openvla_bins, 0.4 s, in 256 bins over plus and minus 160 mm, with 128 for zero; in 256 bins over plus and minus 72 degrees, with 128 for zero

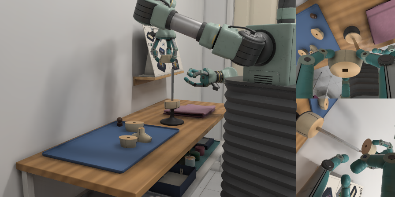R 188 -98 1433, -95 6 -30, -1 -98 -19, 10, tips 0 0 147, 16 10 108, -17 10 108. L 81 -182 1359, 1 98 18, 33 -17 93, 57, tips 0 35 146, 30 -18 146, -34 -19 147. Base. Camera 1228, -1 -98 -19

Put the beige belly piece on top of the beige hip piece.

128 128 128 128 128 128 17 128 128 128 128 128 128 128 128 128 140 134 140 128 129 128 75 128 128 128 128 127 128 128 128 128 128 128 128
